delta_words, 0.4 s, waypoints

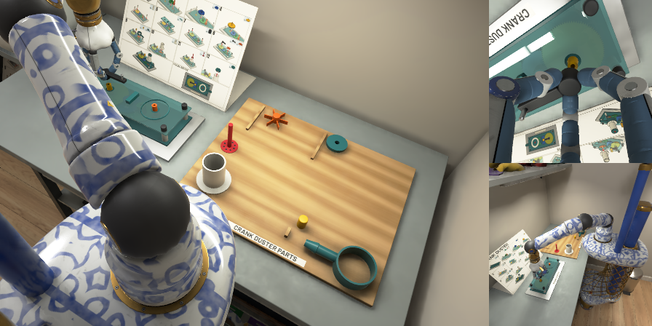R -330 665 803, 1 100 -1, -3 1 100, 19, tips 0 -18 146, 15 8 146, -15 8 146. Base. Camera 785, 6 79 61, 100 -7 0

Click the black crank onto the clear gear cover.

R down 14 away 3 tipaway 1 close 15t500507497i493495496m508496495 B500500500
